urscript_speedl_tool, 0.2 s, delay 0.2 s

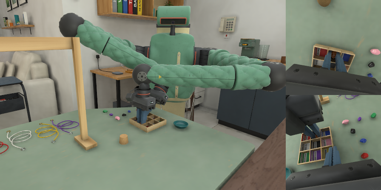R 17 349 831, -52 71 -47, -67 0 74, 2. L -2 355 737, -2 100 -3, -67 1 74, 15. Camera 373, 0 30 95, 100 -1 0

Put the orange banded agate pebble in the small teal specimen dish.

speedl(in_tool([-0.002, -0.002, -0.003, 0.00, 0.00, 0.00]), a=5) # right
rq_move(254) # right
speedl(in_tool([-0.010, -0.006, 0.000, 0.00, 0.56, -0.01]), a=5) # left
rq_move(219) # left
